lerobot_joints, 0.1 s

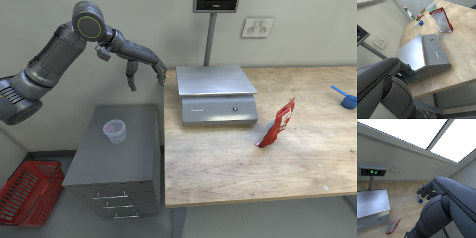R joints 122 4 34 13 -113 29, 706 76 960, 0 0 -100, 100 0 0, 114, tips 18 -13 147, 25 124 148, 5 125 149, -15 125 145, -33 123 122. L joints 23 49 118 56 -87 1, 606 396 426, 9 5 -99, -88 47 -6, 84, tips 18 -3 148, 25 -105 149, 5 -105 149, -15 -106 144, -32 -105 130. Torso joints 778. Camera 293 -16 756, 54 45 -71, 66 -75 2
{"right_j1.pos": 121.6, "right_j2.pos": 4.0, "right_j3.pos": 33.7, "right_j4.pos": 12.8, "right_j5.pos": -113.4, "right_j6.pos": 29.1, "right_grip.pos": 100, "right_thumb_x.pos": 17.7, "right_thumb_y.pos": -12.7, "right_thumb_z.pos": 147.0, "right_index_x.pos": 25.1, "right_index_y.pos": 124.1, "right_index_z.pos": 148.4, "right_middle_x.pos": 4.7, "right_middle_y.pos": 124.6, "right_middle_z.pos": 149.1, "right_ring_x.pos": -14.9, "right_ring_y.pos": 125.1, "right_ring_z.pos": 144.7, "right_little_x.pos": -33.4, "right_little_y.pos": 123.0, "right_little_z.pos": 122.4, "left_j1.pos": 22.7, "left_j2.pos": 48.8, "left_j3.pos": 117.8, "left_j4.pos": 55.6, "left_j5.pos": -87.1, "left_j6.pos": 1.4, "left_grip.pos": 74, "left_thumb_x.pos": 17.9, "left_thumb_y.pos": -3.4, "left_thumb_z.pos": 148.1, "left_index_x.pos": 24.9, "left_index_y.pos": -105.1, "left_index_z.pos": 149.1, "left_middle_x.pos": 4.7, "left_middle_y.pos": -105.4, "left_middle_z.pos": 149.1, "left_ring_x.pos": -14.8, "left_ring_y.pos": -106.2, "left_ring_z.pos": 144.5, "left_little_x.pos": -31.9, "left_little_y.pos": -105.0, "left_little_z.pos": 130.2, "t1.pos": 777.8}

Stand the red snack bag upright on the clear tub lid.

{"right_j1.pos": 121.6, "right_j2.pos": 4.0, "right_j3.pos": 33.7, "right_j4.pos": 12.8, "right_j5.pos": -113.4, "right_j6.pos": 29.1, "right_grip.pos": 100, "right_thumb_x.pos": 17.7, "right_thumb_y.pos": -12.6, "right_thumb_z.pos": 147.0, "right_index_x.pos": 25.1, "right_index_y.pos": 124.1, "right_index_z.pos": 148.4, "right_middle_x.pos": 4.7, "right_middle_y.pos": 124.6, "right_middle_z.pos": 149.1, "right_ring_x.pos": -14.9, "right_ring_y.pos": 125.1, "right_ring_z.pos": 144.7, "right_little_x.pos": -33.4, "right_little_y.pos": 122.9, "right_little_z.pos": 122.4, "left_j1.pos": 29.7, "left_j2.pos": 38.9, "left_j3.pos": 115.7, "left_j4.pos": 54.5, "left_j5.pos": -94.3, "left_j6.pos": -9.5, "left_grip.pos": 71, "left_thumb_x.pos": 17.9, "left_thumb_y.pos": -6.4, "left_thumb_z.pos": 148.1, "left_index_x.pos": 24.9, "left_index_y.pos": -103.2, "left_index_z.pos": 149.1, "left_middle_x.pos": 4.6, "left_middle_y.pos": -105.0, "left_middle_z.pos": 149.1, "left_ring_x.pos": -14.8, "left_ring_y.pos": -105.9, "left_ring_z.pos": 144.5, "left_little_x.pos": -32.6, "left_little_y.pos": -107.3, "left_little_z.pos": 129.4, "t1.pos": 777.8}
